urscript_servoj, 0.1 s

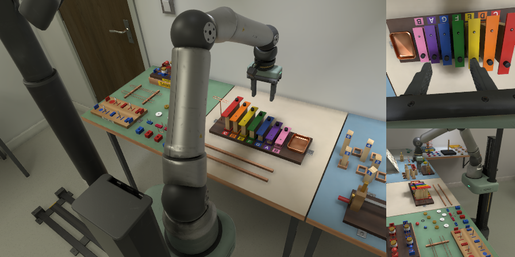R joints -22 27 -27 94 14 61 -8, 570 19 220, 1 0 -100, 1 100 0, 60. Torso joints 509. Base. Camera -235 -284 810, 59 48 -65, 55 -83 -12
servoj([-0.3845, 0.4789, -0.4680, 1.6411, 0.2367, 1.0711, -0.1385])
rq_move(116)
set_torso([0.509])
set_base([0.000, 0.000, 0.0000])

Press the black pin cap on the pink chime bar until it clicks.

servoj([-0.4457, 0.4597, -0.4571, 1.6853, 0.2265, 1.0458, -0.0719])
